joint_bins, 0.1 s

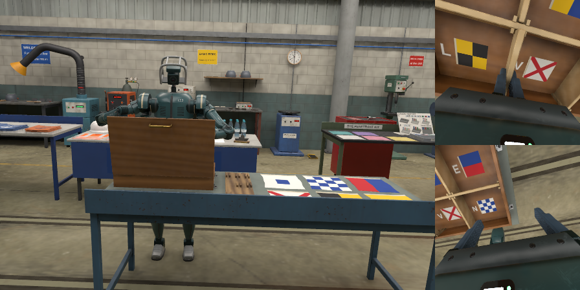R joints 44 61 -38 123 78 -110 50, 367 -289 230, -1 -1 -100, 0 -100 1, 110. L joints 52 39 -79 117 57 -90 75, 344 120 78, 1 -1 -100, -1 -100 1, 8. Torso joints 483. Base. Camera 2500 333 663, -98 0 -20, 0 100 3

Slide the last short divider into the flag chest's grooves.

128 128 128 128 128 128 128 255 127 128 128 127 127 129 128 0 128 128 128 128
